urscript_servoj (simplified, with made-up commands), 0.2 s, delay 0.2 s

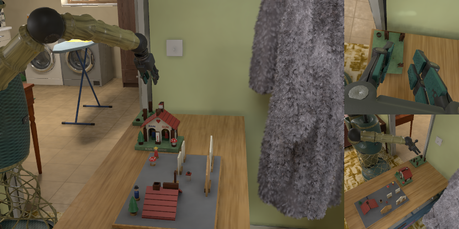R joints 132 15 58 95 140 38 -16, 752 192 1039, 18 55 -82, 95 -32 0, 38. Torso joints 474. Camera 901 -1570 1469, -3 94 -33, 100 2 -2
servoj([2.3013, 0.2678, 1.0144, 1.6545, 2.4438, 0.6669, -0.2736])
rq_move(168)
set_torso([0.474])

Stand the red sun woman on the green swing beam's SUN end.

servoj([2.3717, 0.3809, 0.9226, 1.7230, 2.4245, 0.6995, -0.2318])
set_torso([0.473])
